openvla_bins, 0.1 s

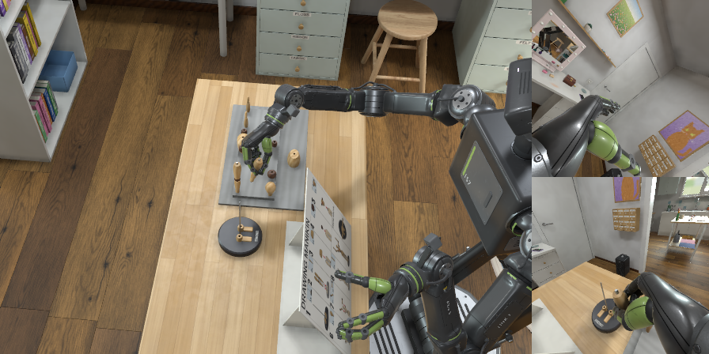R -21 -16 1781, 6 98 21, -97 11 -21, 0, tips 16 41 122, 17 54 124, 6 41 71, -10 43 56, -22 42 51. L 147 237 1229, -100 -5 -2, 2 -73 68, 96, tips 15 12 123, 21 -106 124, 4 -106 125, -13 -107 122, -28 -104 102. Base. Camera 1599, 3 -61 -79

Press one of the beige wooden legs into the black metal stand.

126 122 138 122 135 135 0 128 128 128 128 128 128 128 128 128 128 128 128 128 128 128 128 128 128 128 128 128 255 128 128 128 128 128 128 128 128 128 128 128 128 128 128 128 128 128 128
